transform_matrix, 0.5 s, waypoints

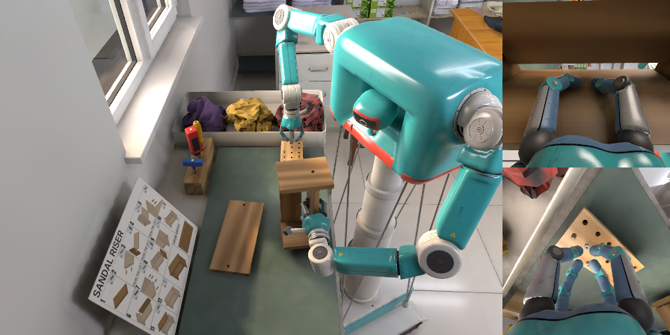R 138 -396 104, -1 0 -100, 56 83 -1, 18, tips 0 -15 123, 16 0 123, 0 16 123, -16 0 124. L 287 -9 175, -42 -91 -3, 64 -32 70, 19, tips 0 18 121, 19 0 122, 0 -14 122, -13 0 122. Base. Camera 755 663 1090, -27 -68 -68, -90 43 -7
right matrix: -0.828 0.560 -0.012 0.138 0.560 0.828 -0.001 -0.396 0.010 -0.008 -1.000 0.104; gripper: 0.018; thumb: 0.000 -0.015 0.123; index: 0.016 0.000 0.123; middle: 0.000 0.016 0.123; ring: -0.016 0.000 0.124
left matrix: 0.642 0.639 -0.424 0.287 -0.278 -0.321 -0.905 -0.009 -0.715 0.699 -0.028 0.175; gripper: 0.019; thumb: 0.000 0.018 0.121; index: 0.019 0.000 0.122; middle: 0.000 -0.014 0.122; ring: -0.013 0.000 0.122
base: 0.000 0.000 0.000

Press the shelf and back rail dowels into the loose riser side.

right matrix: -0.828 0.560 -0.012 0.137 0.560 0.828 -0.001 -0.396 0.010 -0.008 -1.000 0.104; thumb: 0.000 -0.016 0.123; index: 0.016 0.000 0.124; ring: -0.017 0.000 0.124
left matrix: 0.651 0.630 -0.423 0.286 -0.282 -0.317 -0.906 -0.010 -0.705 0.709 -0.029 0.175; gripper: 0.004; thumb: 0.000 -0.011 0.100; index: -0.023 0.000 0.085; middle: 0.000 0.026 0.082; ring: 0.026 0.000 0.084
